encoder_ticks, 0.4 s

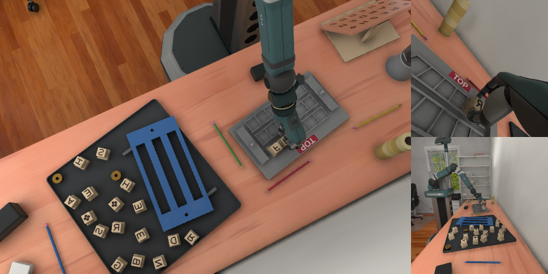R joints -86 55 93 -9 -10, 96 644 802, 11 7 -99, -7 100 6, 19, tips 15 23 124, 15 70 126, 7 43 71. Torso joints 637. Base. Camera 425 767 1849, -10 -22 -97, -90 44 0
1069,2674,3106,1948,1934,19,15,23,124,15,70,126,7,43,71,637,0,0,2048

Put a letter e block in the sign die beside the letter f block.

1070,2657,3112,1958,1934,19,16,23,124,15,71,126,6,44,74,637,0,0,2048
